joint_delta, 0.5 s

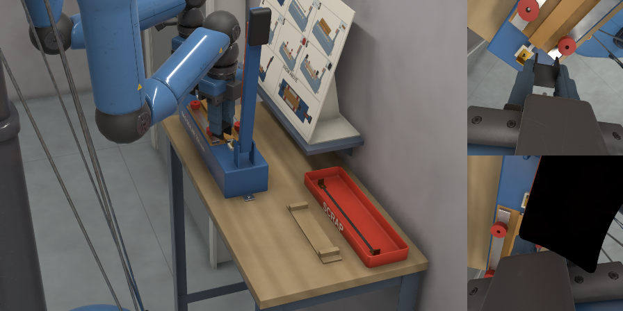R joints -28 -5 111 0 -107 97, 364 -62 131, 0 0 -100, -93 -37 0, 29. L joints -12 -4 111 0 -107 -57, 401 150 132, 0 0 -100, -93 -37 0, 29. Torso joints 819. Base. Camera -326 -1362 974, 41 74 -53, 88 -48 0

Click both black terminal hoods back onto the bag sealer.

R513494484471561794486 L536500476504574148486 B500500500
